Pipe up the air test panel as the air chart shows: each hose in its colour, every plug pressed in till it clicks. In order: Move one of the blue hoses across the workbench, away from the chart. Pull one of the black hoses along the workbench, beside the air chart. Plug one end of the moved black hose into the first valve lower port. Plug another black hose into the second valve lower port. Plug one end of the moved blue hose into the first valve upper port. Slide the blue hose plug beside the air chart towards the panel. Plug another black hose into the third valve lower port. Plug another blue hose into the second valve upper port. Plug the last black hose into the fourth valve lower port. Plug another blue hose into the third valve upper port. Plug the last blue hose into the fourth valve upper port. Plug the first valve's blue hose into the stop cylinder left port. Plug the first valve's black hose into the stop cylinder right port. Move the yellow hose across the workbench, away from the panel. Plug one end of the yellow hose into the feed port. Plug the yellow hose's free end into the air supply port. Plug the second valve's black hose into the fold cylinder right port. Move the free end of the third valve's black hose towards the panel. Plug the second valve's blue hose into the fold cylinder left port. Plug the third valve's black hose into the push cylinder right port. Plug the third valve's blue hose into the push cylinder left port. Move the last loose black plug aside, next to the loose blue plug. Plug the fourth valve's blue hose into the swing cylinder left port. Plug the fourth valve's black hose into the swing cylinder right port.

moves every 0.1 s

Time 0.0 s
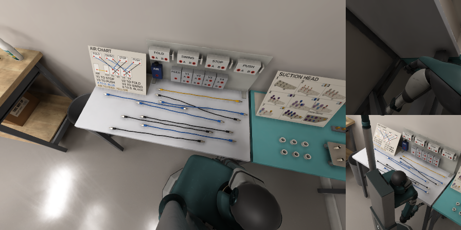C564 R586778305533554577532416544096t515488623i521606624m504606625e574688271

hold
B500500502
B499500507
B498500515
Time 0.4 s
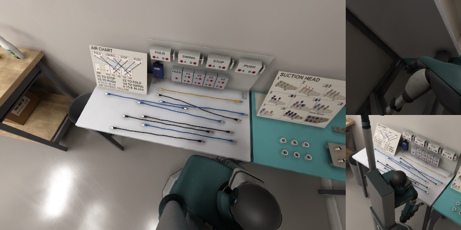C564 R586778305533554577532416545096t515488623i521606624m504606625e574688271

B498500523
B497500531
B497500538
B496500545
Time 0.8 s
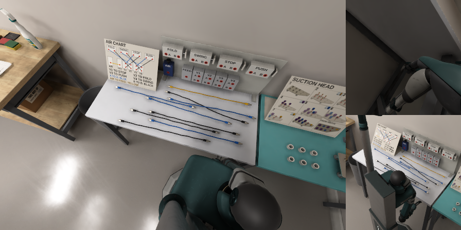C564 R586778305533554577532416545096t515488623i521606624m504606625e575688271

R499500500 B495500552
B494500558
B494500563
R500500500500500500500 B493500568
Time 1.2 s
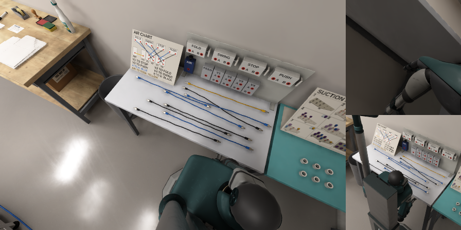C564 R586778305533554577532416545096t515488623i521606624m504606625e575688270

B493500572
B493499576
B492499580
B492499582
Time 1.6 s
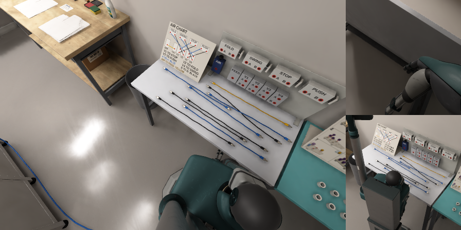C564 R586778305533554577532416545096t515488623i521606624m504606625e575688270

B492499584
B492499586
B491499587
B491499587
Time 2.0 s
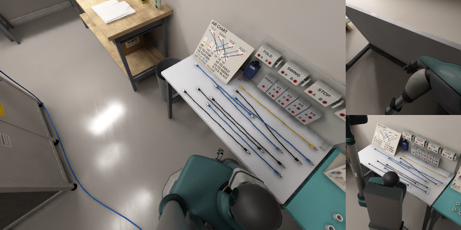C564 R586778305533554577532416545096t515488623i521606624m504606625e576688270

B492499586
B492499584
B492499582
B492499579
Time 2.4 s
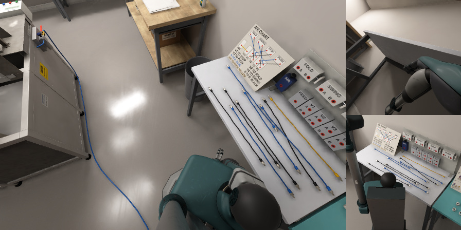C564 R586778305533554577532416545096t515488623i521606624m504606625e576688270

B493499575
B493499571
B494499566
B494499561
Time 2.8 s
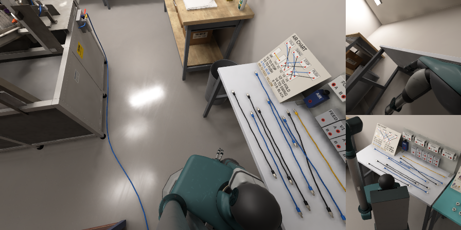C564 R586778305533554577532416545096t515488623i521606624m504606625e575688271

B495499556
B495499550
B496499543
B497500536
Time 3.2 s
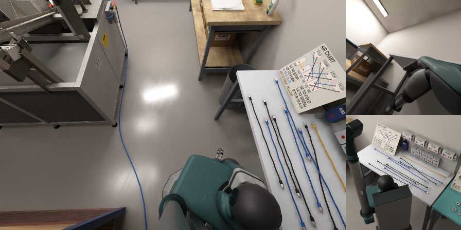C564 R586778305533554577532416545096t515488623i521606624m504606625e575688271

B498500529
B498500521
B499500513
B499500506
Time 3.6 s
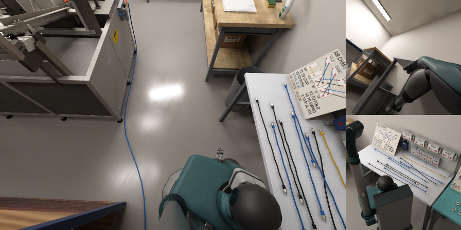C564 R586778305533554577532416545096t515488623i521606624m504606625e574688271

R501500500
hold
hold
hold
R500496500e500496500
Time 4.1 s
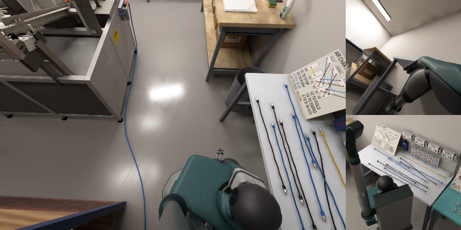C564 R586778305533554577532416545096t515488623i521606624m504606625e574688271

R500490500e500490500
R500483500e500483500
R500476500e502477504
R500472500e503475506
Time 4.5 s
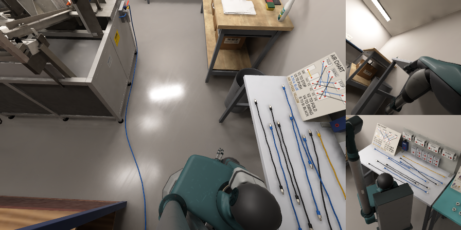C564 R586777305533554577532417545096t515488623i521606624m504606625e575689272

R501474500e502476504
R500476500e500477500
R500477499e500478499
R500476500e500477500
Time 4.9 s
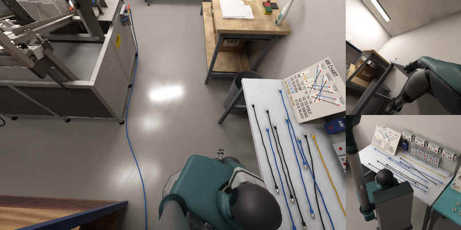C564 R586776305533554577532417545096t515488623i521606624m504606625e575688273

R500477500e500478500
R500478500e500478499
R500481500e498480496
R500487500e497485493
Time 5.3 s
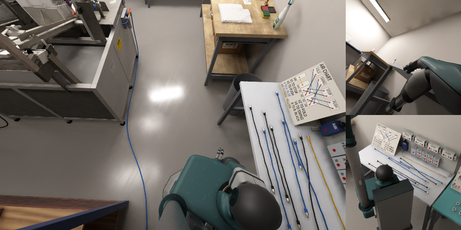C564 R586777305533554577532416545096t515488623i521606624m504606625e575688272

hold
hold
hold
hold
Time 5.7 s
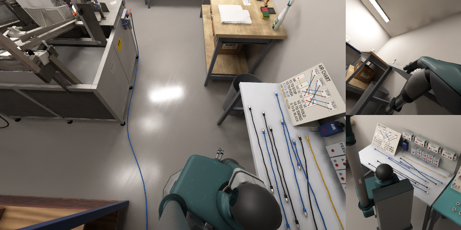C564 R586778305533554577532416545096t515488623i521606624m504606625e574688271

hold
hold
Ri499500500m500490500
Ri497500500m500466493
Ri495500500m501445471
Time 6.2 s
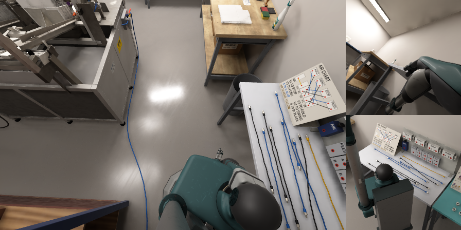C564 R586778305533554577532416545090t515488623i519606624m504581622e574688271

Ri495500500m502452457
Rm502474462
hold
Rm500498493
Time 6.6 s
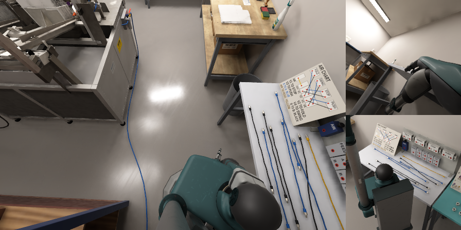C564 R586778305533554577532416545072t515488623i515605624m506543579e574688271

Rm500500495
hold
R501499500498500501500t500507502i500488502
R502496502489500506500t500512501i500483498
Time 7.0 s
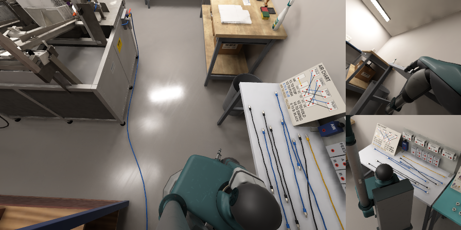C564 R586778305532557576533418547065t515491624i515598625m506544575e575687272

R504490503481501510500i500485496
R507482504483502508500t500510499i500487486
R509474503488503506500t500509494i501488485
R513462503490504504500t500512487i501490489
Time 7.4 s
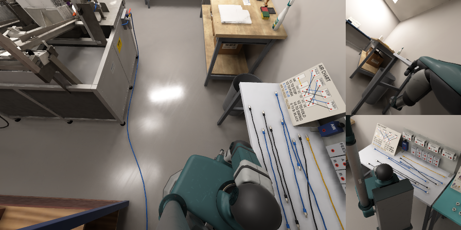C564 R589770305526576560544435562039t516506621i516577610m506544575e585673290

R517451504490505504500t500511484i501490496
R520444505492505503500t501511488i501491499
R521442505494505502500t501511494i501494500
R521442504496505501500t501510498i500496500
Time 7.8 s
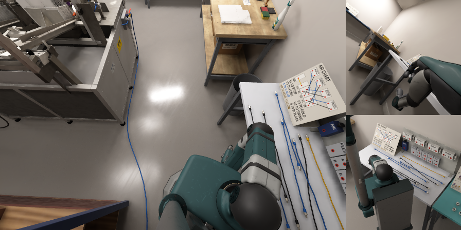C564 R597746306527583549551445566020t517521607i517568608m506544575e598650302

R520444504496505501500t500503499i500498500
R521444504496505502500t500501499
R522441505494505503500t500501500
R523440506491504504500t500503500
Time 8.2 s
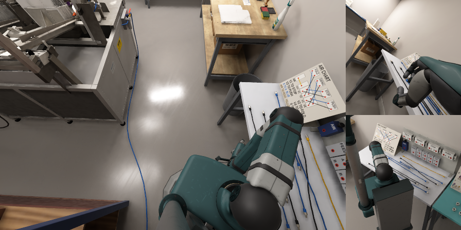C564 R606722308526588540557453567016t517524607i517567608m506544574e608622306

R524441507490504506500t500500499i500499499
R525445509490504507500t501502499i501496498m500500498
R526448512490503507500t500501500i500499500m500500499
R529449516490502507500t500503500i500498500m500500498
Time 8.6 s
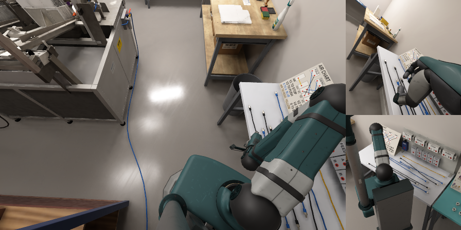C564 R614703311520594527564467569013t517526606i518565607m506543573e609580299

R530448517489502508500t500501501i499502501m500500501
R526444511489503509500i500502500
R521442503489503509500
R513446494489502508500
